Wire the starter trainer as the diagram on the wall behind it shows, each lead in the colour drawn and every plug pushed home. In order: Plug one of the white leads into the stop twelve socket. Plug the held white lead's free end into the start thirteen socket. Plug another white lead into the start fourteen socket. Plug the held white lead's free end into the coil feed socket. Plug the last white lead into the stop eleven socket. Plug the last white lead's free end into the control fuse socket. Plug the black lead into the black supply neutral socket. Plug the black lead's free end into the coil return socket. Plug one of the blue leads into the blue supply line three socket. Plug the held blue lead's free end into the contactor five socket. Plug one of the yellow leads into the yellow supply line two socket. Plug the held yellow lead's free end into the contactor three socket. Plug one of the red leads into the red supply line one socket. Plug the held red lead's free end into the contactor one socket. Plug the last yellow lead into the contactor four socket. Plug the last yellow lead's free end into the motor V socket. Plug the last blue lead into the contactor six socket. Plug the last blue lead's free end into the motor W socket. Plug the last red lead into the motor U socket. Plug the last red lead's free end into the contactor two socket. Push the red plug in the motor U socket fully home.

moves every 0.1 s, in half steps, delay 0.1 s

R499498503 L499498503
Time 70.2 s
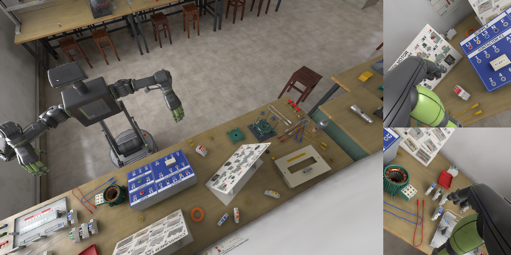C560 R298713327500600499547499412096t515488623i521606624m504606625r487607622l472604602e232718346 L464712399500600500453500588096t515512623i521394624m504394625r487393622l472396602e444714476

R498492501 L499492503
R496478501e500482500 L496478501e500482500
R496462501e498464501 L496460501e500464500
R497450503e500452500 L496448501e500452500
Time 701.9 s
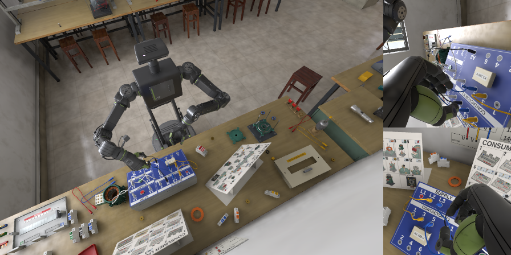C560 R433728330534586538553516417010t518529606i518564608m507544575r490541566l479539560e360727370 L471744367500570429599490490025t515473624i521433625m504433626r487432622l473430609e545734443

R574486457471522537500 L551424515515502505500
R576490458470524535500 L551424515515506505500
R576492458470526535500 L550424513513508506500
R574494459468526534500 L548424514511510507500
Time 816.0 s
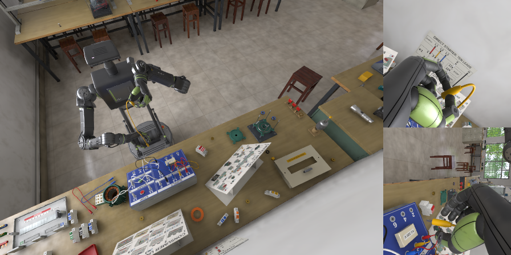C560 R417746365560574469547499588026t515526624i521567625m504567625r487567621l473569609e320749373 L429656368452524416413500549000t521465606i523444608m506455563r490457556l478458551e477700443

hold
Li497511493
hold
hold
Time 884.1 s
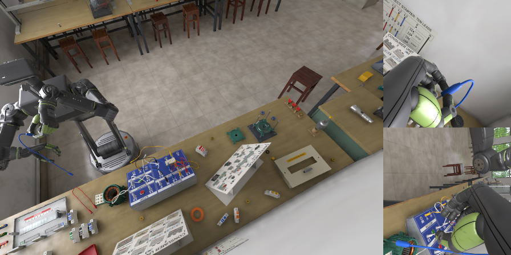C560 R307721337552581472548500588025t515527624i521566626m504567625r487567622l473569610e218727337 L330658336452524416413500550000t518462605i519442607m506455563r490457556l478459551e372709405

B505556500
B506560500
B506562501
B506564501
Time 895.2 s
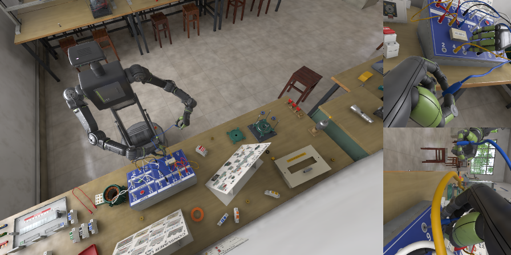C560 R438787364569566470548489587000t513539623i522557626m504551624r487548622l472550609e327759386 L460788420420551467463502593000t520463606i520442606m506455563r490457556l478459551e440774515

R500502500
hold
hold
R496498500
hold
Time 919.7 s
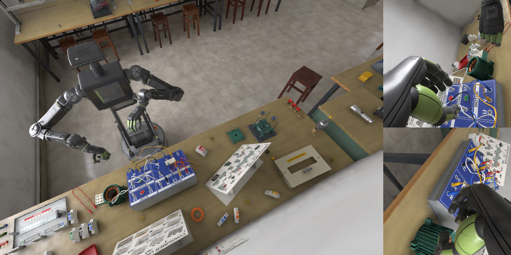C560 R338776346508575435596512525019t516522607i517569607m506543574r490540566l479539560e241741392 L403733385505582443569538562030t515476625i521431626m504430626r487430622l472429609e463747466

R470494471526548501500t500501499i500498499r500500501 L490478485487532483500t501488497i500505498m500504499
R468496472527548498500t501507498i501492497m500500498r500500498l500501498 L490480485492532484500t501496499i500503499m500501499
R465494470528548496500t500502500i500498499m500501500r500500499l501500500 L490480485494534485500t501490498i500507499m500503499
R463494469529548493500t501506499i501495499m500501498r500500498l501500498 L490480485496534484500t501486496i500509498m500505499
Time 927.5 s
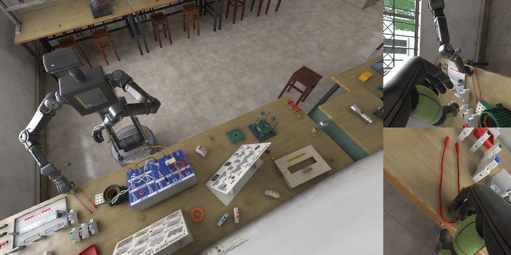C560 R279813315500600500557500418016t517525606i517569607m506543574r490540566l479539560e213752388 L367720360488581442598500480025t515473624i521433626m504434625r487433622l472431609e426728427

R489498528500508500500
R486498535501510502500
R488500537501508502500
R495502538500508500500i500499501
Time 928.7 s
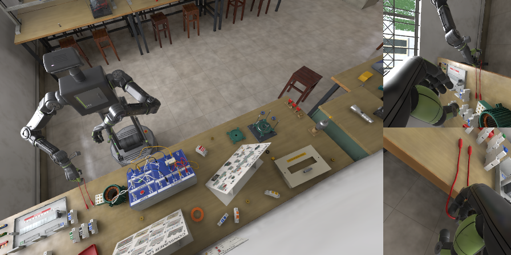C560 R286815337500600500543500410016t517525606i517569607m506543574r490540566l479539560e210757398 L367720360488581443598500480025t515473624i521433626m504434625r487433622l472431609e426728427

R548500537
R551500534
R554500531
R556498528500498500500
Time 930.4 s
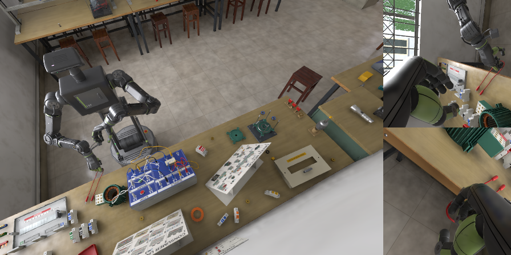C560 R316816353500600500544500410016t517525606i517569607m506543574r490540566l479539560e232776398 L367720360488581442598500480025t515473624i521433626m504434625r487433622l472431609e426728427

hold
hold
R512500508500498500500
R526504513500496500500
R537504518500496500500
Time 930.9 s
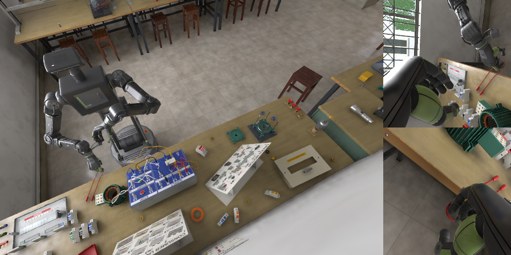C560 R318816354500600500545500411016t517525606i517569607m506543574r490540566l479539560e234778398 L367720360488581442598500480025t515473624i521433626m504434625r487433622l472431609e426728427

R542500520500494500500
R547498523500494500500
R550498524500494500500
R550498524500494500500
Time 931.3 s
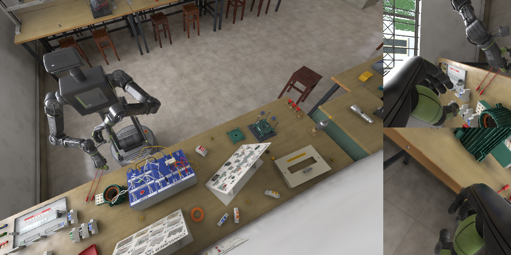C560 R327817358500600500549500413016t517525606i517569607m506543574r490540566l479539560e243781398 L367720360488581442598500480025t515473624i521433626m504434625r487433622l472431609e426728427

R550498524500494500500
R550498524500494500500
R546492521500494500500
R526466505500494500500e525496480
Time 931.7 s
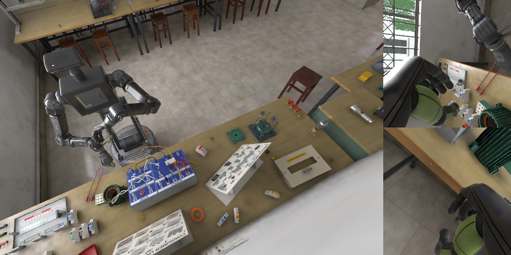C560 R338817363500600500553500415016t517525606i517569607m506543574r490540566l479539560e252784398 L367720360488581442598500480025t515473624i521433626m504434625r487433622l472431609e426728427

R501438485e506484466
R485424471499494498500
R479424467500488500500
R474428461500484500500
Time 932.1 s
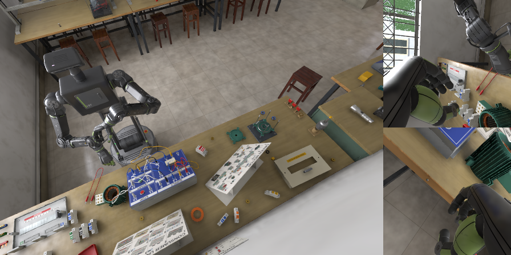C560 R338804359500600500556500417016t517525606i517569607m506543574r490540566l479539560e252780390 L367720360488581442598500480025t515473624i521433626m504434625r487433622l472431609e426728427

R471432457500482500500
R468434454500480500500
R470438456500480500500
R480460471500488500500
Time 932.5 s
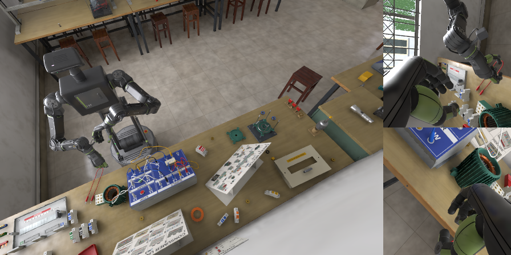C560 R332790350500600500567500426016t517525606i517569607m506543574r490540566l479539560e247771381 L367720360488581442598500480025t515473624i521433626m504434625r487433622l472431609e426728427

hold
hold
hold
hold
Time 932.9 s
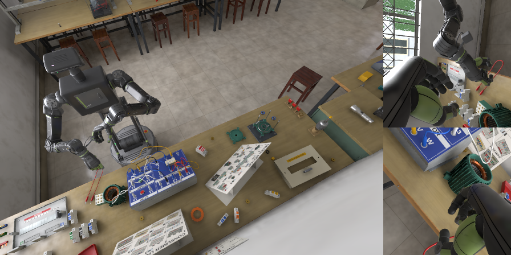C560 R330787347500600500570500429016t517525606i517569607m506543574r490540566l479539560e246770380 L367720360488581442598500480025t515473624i521433626m504434625r487433622l472431609e426728427

R481504460499494498500t500504500i500496500
R463510418499486498500t500502499i500498499
R453510398500484500500t500503500i500497500
R454510400498484501500t500501500
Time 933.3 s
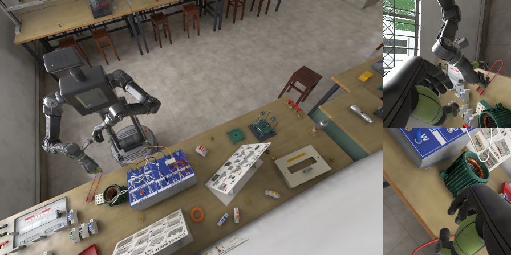C560 R326789336500600500575500433012t517528606i517566607m506543574r490540566l479539560e241766378 L367720360488581442598500480025t515473624i521433626m504434625r487433622l472431609e426728427

R455512404497484499500t500502501i500498501
R457512403497482499500t500500499i500498500
R457514403497480499500t500499500i500499500
R458516405497478499500t501501499i501497499l500500499
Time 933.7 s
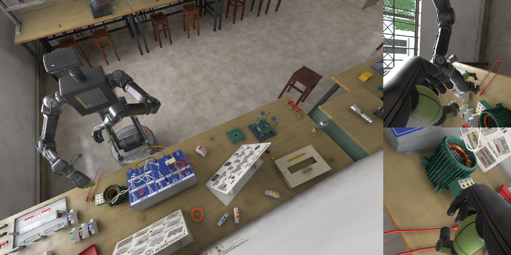C560 R316792314500600500583500444010t517529606i517565608m506543574r490540566l479539560e241760373 L367720360488581442598500480025t515473624i521433626m504434625r487433622l472431609e426728427

R457522409498472501500t501501501i500499500l501500500
R459526415498468501500i500501500l501500500
R467528431498468501500i500501500
R476528447496468501500
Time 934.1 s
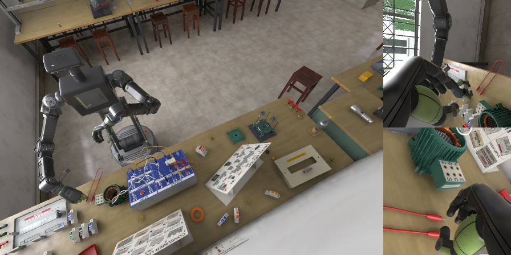C560 R308798295500600501593500463009t518530607i518564608m506543574r490540566l479539559e250753365 L367720360488581442598500480025t515473624i521433626m504434625r487433622l472431609e426728427

R482522464496472501500
hold
R497500499
hold
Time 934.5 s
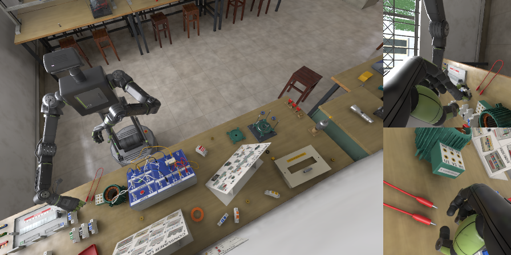C560 R305802289500600500598500478009t518530607i518564608m506543574r490540566l479539559e258749361 L367720360488581442598500480025t515473624i521433626m504434625r487433622l472431609e426728427

hold
hold
hold
hold
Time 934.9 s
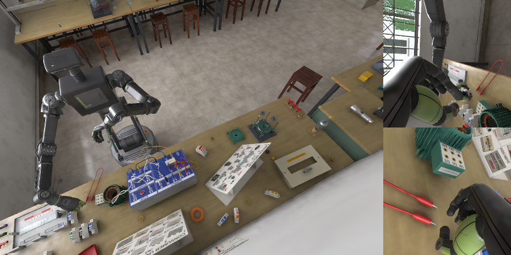C560 R305802289500600500598500478009t518530607i518564608m506543574r490540566l479539559e258749362 L367720360488581442598500480025t515473624i521433626m504434625r487433622l472431609e426728427

R501496504
hold
R500496504
hold
R500500506
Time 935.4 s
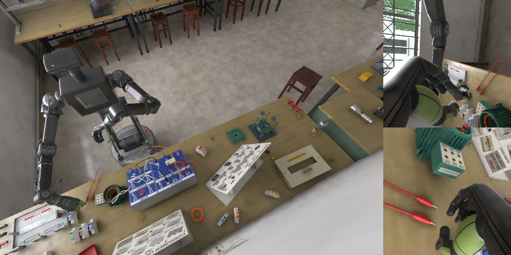C560 R305802289500600500598500478009t518530607i518564608m506543574r490540566l479539559e257749362 L367720360488581442598500480025t515473624i521433626m504434625r487433622l472431609e426728427

R506520521
R510542539
R506542534
R497528514500502500500
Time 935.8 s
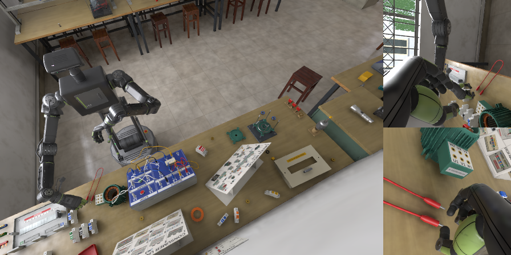C560 R307808294500600500598500478009t518530607i518564608m506543574r490540566l479539559e254755365 L367720360488581442598500480025t515473624i521433626m504434625r487433622l472431609e426728427

R491518504
R488514502
R486512503
R484514504
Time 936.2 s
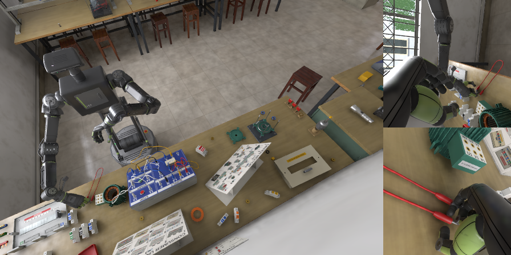C560 R305812294500600500597500477009t518530607i518564608m506543574r490540566l479539559e254756366 L367720360488581442598500480025t515473624i521433626m504434625r487433622l472431609e426728427

R491510504
hold
Rt499498501i499500501
hold
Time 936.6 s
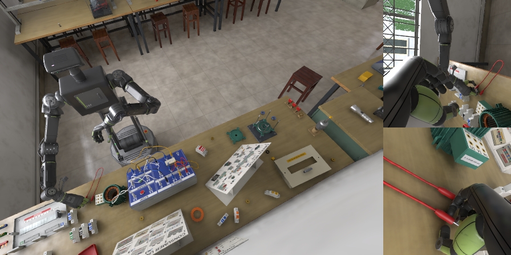C560 R303814294500600500597500477008t518531606i518564607m506543574r490540566l479539559e254756366 L367720361488581442598500480025t515473624i521433626m504434625r487433622l472431609e426728427

Rt499503501i500496501
Ri500496501
Rt500504500i501495500
Rt500503500i501495500
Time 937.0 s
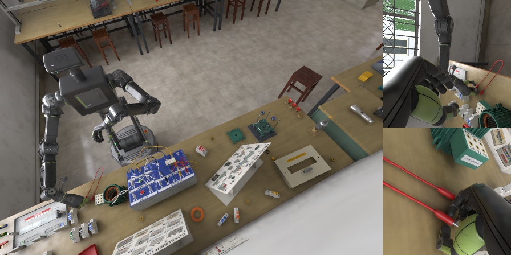C560 R303814294500600500597500477004t517533606i518561608m506543574r490540566l479539559e254756366 L367720360488581442598500480025t515473624i521433626m504434625r487433622l472431609e426728427

Ri501495500
Rt500502500i500498500
Rt500499499
Rt500501498i500497498m500500498r500500498l500500498
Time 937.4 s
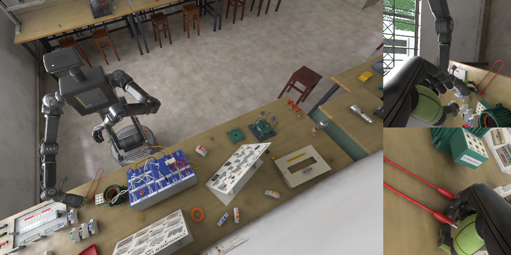C560 R303814294500600500597500477001t517535606i519558608m506543574r490540566l479539559e254756366 L367720360488581442598500480025t515473624i521433626m504434625r487433622l472431609e426728427

Rt501504497i501495497m500500497r500500497
Rt501504498i501496498m500500497l500500497
Rt501505499i501495499m500500497r500500497
Rm500500497r500500497l501501497
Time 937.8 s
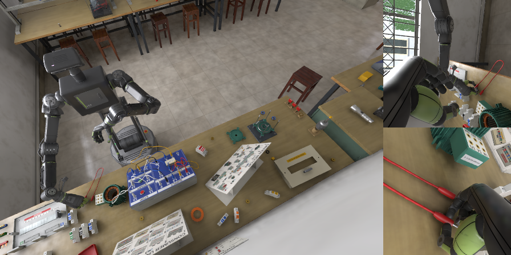C560 R303814294500600500597500477000t518535605i519557606m506543571r490540563l479539557e254756366 L367720360488581442598500480025t515473624i521433626m504434625r487433622l472431609e426728427

Rm500500497
R498500505t501506498i501494498m500500497r500500497l500501498
R501484508500500500500t501509496i502491496m500500497l500500498
R502462512501502497500t501510495m500500497r500501497l500500498
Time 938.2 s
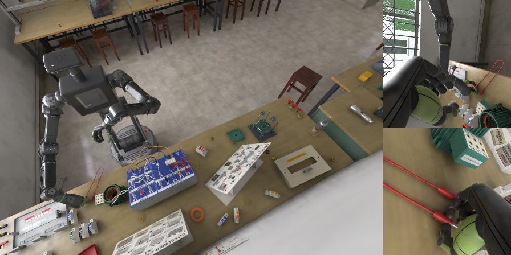C560 R303814294500600500597500477000t518535606i519557607m506544567r490540560l479540554e253756367 L367720360488581442598500480025t515473624i521433626m504434625r487433622l472431609e426728427

R508432521503506492500t501511495i501490495m500500497l500501498
R512412532507510489500m500501498
R516396543510512486500i500490494m500501498r499501499l500501499
R519386550511514485500l500501499
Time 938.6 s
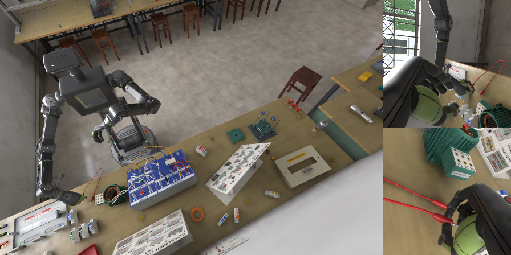C560 R305799299506600503596495471000t517536606i520556608m506544564r490541557l478541552e244756369 L367720360488581442598500480025t515473624i521433626m504434625r487433622l472431609e426728427

R521380554511516485500e458484507
R523380555513518482500r500501499
R523380555514518480500
R524380553514518480500
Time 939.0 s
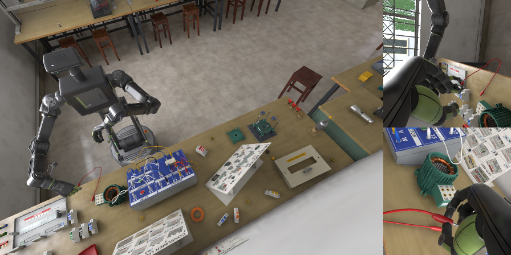C560 R310774310519598509590487458000t517536606i521556608m506545563r490542556l478542551e236753371 L367720360488581442598500480025t515473624i521433626m504434625r487433622l472431609e426728427

R524376547514518480500
R524376542514520480500
R522374536516520479500
R520372531517522478500
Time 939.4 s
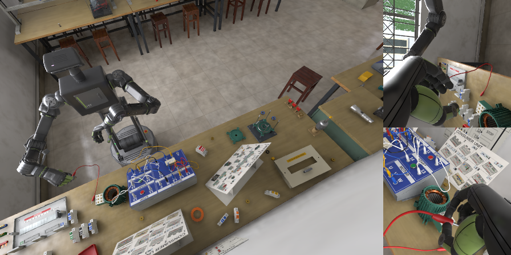C560 R315748319534593513580478444000t517536606i521556608m506545563r490542556l478542551e234748369 L367720360488581442598500480025t515473624i521433626m504434625r487433622l472431609e426728427

R519372527517524477500
R518372525516524475500
R519370523518524474500
R520372520517526472500t503509496i500489494r500501500
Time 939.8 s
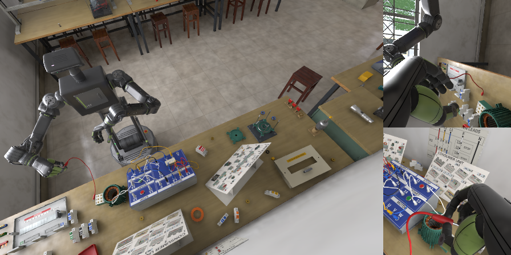C560 R320720324553583516564473428000t517536606i521556608m506545563r490542556l478542551e238741363 L367720360488581442598500480025t515473624i521433626m504434625r487433622l472431609e426728427

R523376521519530471500
R528376524520532469500
R536380527522532468500
R541388529522532468500
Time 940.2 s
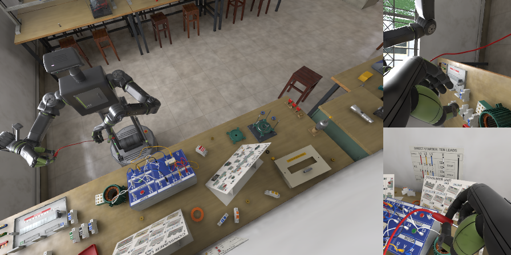C560 R326693328573567513540474412000t518536606i519556608m506545563r490543556l478542551e245730358 L367720360488581442598500480025t515473624i521433626m504434625r487433622l472431609e426728427

R549396533521534466500
R557406536521534466500
R561416537521534466500
R565426537523534466500
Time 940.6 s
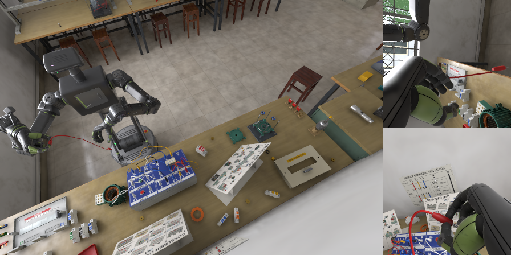C560 R337671334589546501511482402000t518536606i519556608m506545563r490543556l478542551e259719353 L367720360488581442598500480025t515473624i521433626m504434625r487433622l472431609e426727427

R570438538523536466500
R569448536520534469500
R544466526513522478500
R515486511
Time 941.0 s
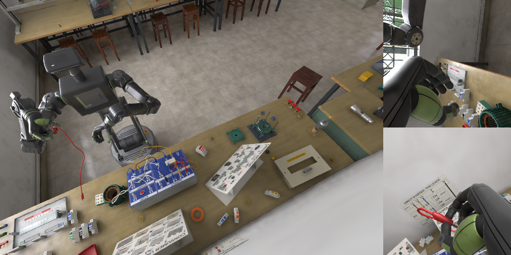C560 R352658340595526484484498401000t518536606i519556608m506545563r490543556l478542551e276710354 L367720360488581442598500480025t515473624i521433626m504434625r487433622l472431609e426727427

hold
hold
hold
hold
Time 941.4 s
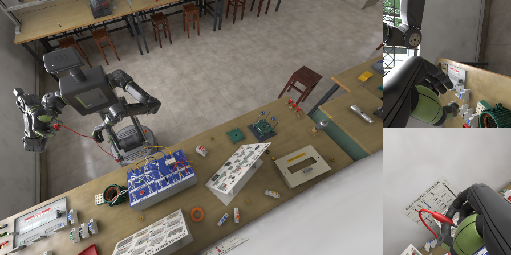C560 R352657341596524483482500402000t518536606i519556608m506545563r490543556l478542551e276710354 L367720360488581442598500480025t515473624i521433626m504434625r487433622l472431609e426728427

hold
R499500503
hold
hold
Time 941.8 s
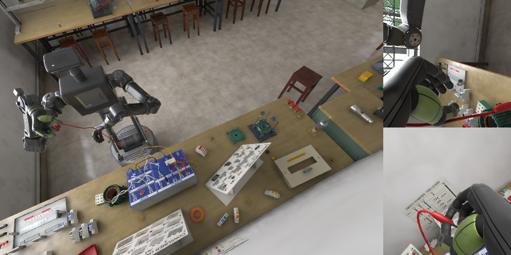C560 R352657341596524483482500402000t518536606i519556608m506545563r490543556l478542551e276710354 L367720360488581442598500480025t515473624i521433626m504434625r487433622l472431609e426728427

hold
hold
hold
hold
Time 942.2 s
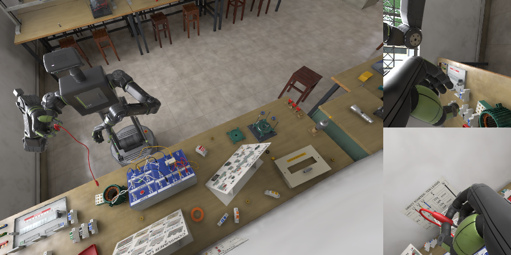C560 R352657341596524483482500402000t518536606i519556608m506545563r490543556l478542551e276710354 L367720360488581442598500480025t515473624i521433626m504434625r487433622l472431609e426728427

hold
hold
hold
hold
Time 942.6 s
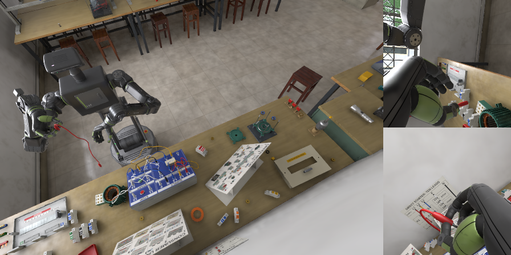C560 R352657341596524483482500402000t518536606i519556608m506545563r490543556l478542551e276710354 L367720360488581442598500480025t515473624i521433626m504434625r487433622l472431609e426728427

hold
hold
hold
hold
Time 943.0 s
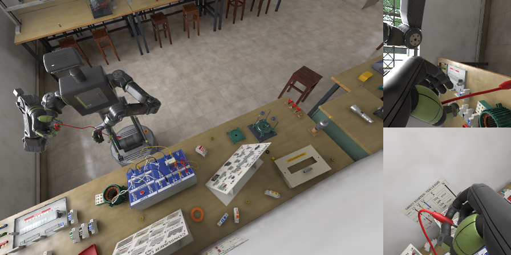C560 R352657341596524483482500402000t518536606i519556608m506545563r490543556l478542551e276710354 L367720360488581442598500480025t515473624i521433626m504434625r487433622l472431609e426728427

hold
B500503500
B500511500
B501522500
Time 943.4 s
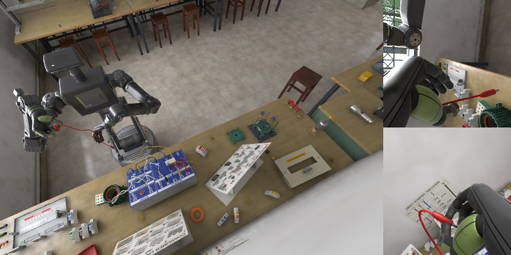C560 R352657341596524483482500402000t518536606i519556608m506545563r490543556l478542551e278710354 L367720360488581443598500480025t515473624i521433626m504434625r487433622l472431609e428728428

B502532500
B502541500
B502549499
R501496504 B502555499
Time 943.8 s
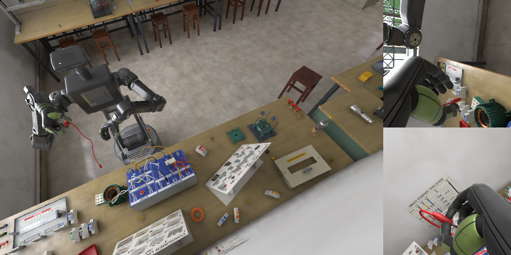C560 R367657346596524483482500402000t518536606i519556608m506545563r490543556l478542551e293710361 L381720366488581442598500480025t515473624i521433626m504434625r487433622l472431609e443728435

B502558499
B502561500
B502562500
Rt501509496i503489493 B503561500
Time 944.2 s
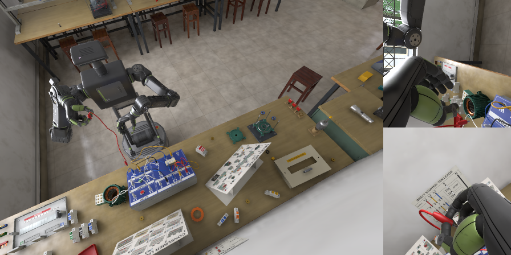C560 R390657356596524483482500402000t518536606i519556608m506545563r490543556l478542551e317710371 L404720376488581442598500480025t515473624i521433626m504434625r487433622l472431609e467727444

B503559499
B502554499
B502548500
B502540500
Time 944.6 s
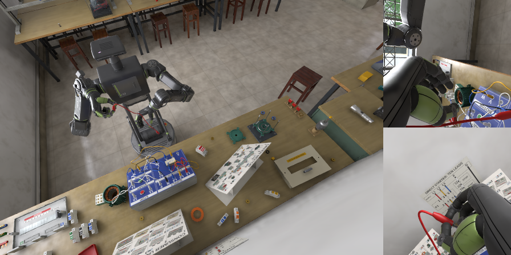C560 R414657365595524482482500402000t518536606i519556608m506545563r490543556l478542551e338710379 L428720385488581442598501480025t515473624i521433626m504434625r487433622l472431609e489728453

B501531500
B500521500
B500511500
hold
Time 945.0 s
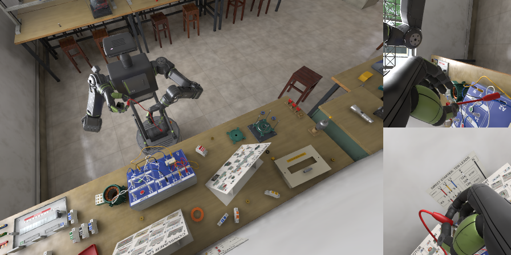C560 R424657370595524482482500402000t518536606i519556608m506545563r490543556l478542551e347710383 L439720390488581442598500480025t515473624i521433626m504434625r487433622l472431609e498727456

hold
hold
hold
hold
